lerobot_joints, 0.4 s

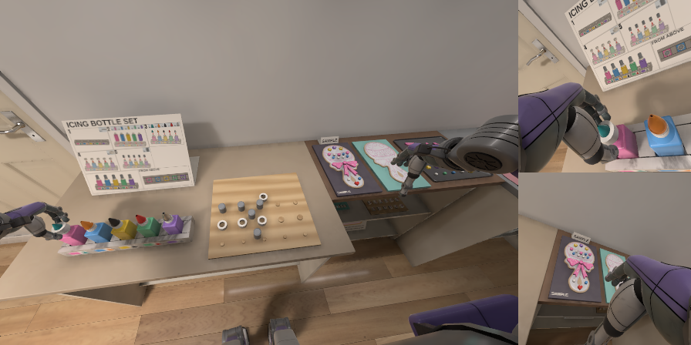R joints 110 104 -111 127 50 -64 62, 332 -450 1062, 0 0 -100, 88 -48 0, 96, tips 15 -12 123, 21 106 124, 4 106 125, -13 107 122. L joints 66 89 -90 92 57 -28 48, 386 535 943, -1 0 -100, -94 -34 1, 39, tips 15 -20 124, 24 -74 125, 6 -73 125, -10 -40 66. Torso joints 537. Base. Camera 84 -12 1430, 65 -10 -75, -15 -99 0
{"right_j1.pos": 109.8, "right_j2.pos": 104.1, "right_j3.pos": -110.8, "right_j4.pos": 126.9, "right_j5.pos": 50.1, "right_j6.pos": -63.7, "right_j7.pos": 61.7, "right_grip.pos": 100, "right_thumb_x.pos": 15.0, "right_thumb_y.pos": -12.1, "right_thumb_z.pos": 123.1, "right_index_x.pos": 21.1, "right_index_y.pos": 105.7, "right_index_z.pos": 124.2, "right_middle_x.pos": 4.0, "right_middle_y.pos": 106.3, "right_middle_z.pos": 125.3, "right_ring_x.pos": -12.5, "right_ring_y.pos": 106.7, "right_ring_z.pos": 121.6, "left_j1.pos": 66.1, "left_j2.pos": 88.6, "left_j3.pos": -89.9, "left_j4.pos": 92.4, "left_j5.pos": 56.7, "left_j6.pos": -27.9, "left_j7.pos": 47.7, "left_grip.pos": 40, "left_thumb_x.pos": 15.2, "left_thumb_y.pos": -19.9, "left_thumb_z.pos": 124.2, "left_index_x.pos": 24.2, "left_index_y.pos": -73.9, "left_index_z.pos": 125.0, "left_middle_x.pos": 6.3, "left_middle_y.pos": -73.3, "left_middle_z.pos": 124.8, "left_ring_x.pos": -9.7, "left_ring_y.pos": -39.9, "left_ring_z.pos": 65.7, "t1.pos": 537.0, "forward.pos": 0.0, "left.pos": 0.0, "turn_left.pos": 0.0}

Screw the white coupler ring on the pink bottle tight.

{"right_j1.pos": 109.8, "right_j2.pos": 104.1, "right_j3.pos": -110.8, "right_j4.pos": 126.9, "right_j5.pos": 50.2, "right_j6.pos": -63.7, "right_j7.pos": 61.7, "right_grip.pos": 100, "right_thumb_x.pos": 14.9, "right_thumb_y.pos": -12.0, "right_thumb_z.pos": 123.1, "right_index_x.pos": 21.1, "right_index_y.pos": 105.6, "right_index_z.pos": 124.3, "right_middle_x.pos": 3.9, "right_middle_y.pos": 106.3, "right_middle_z.pos": 125.3, "right_ring_x.pos": -12.6, "right_ring_y.pos": 106.7, "right_ring_z.pos": 121.6, "left_j1.pos": 65.4, "left_j2.pos": 82.7, "left_j3.pos": -86.1, "left_j4.pos": 96.8, "left_j5.pos": 39.5, "left_j6.pos": -57.9, "left_j7.pos": 94.5, "left_grip.pos": 40, "left_thumb_x.pos": 15.3, "left_thumb_y.pos": -19.7, "left_thumb_z.pos": 124.2, "left_index_x.pos": 24.6, "left_index_y.pos": -73.2, "left_index_z.pos": 125.0, "left_middle_x.pos": 6.2, "left_middle_y.pos": -73.2, "left_middle_z.pos": 124.8, "left_ring_x.pos": -9.8, "left_ring_y.pos": -39.9, "left_ring_z.pos": 65.9, "t1.pos": 536.9, "forward.pos": 0.0, "left.pos": 0.0, "turn_left.pos": 0.0}
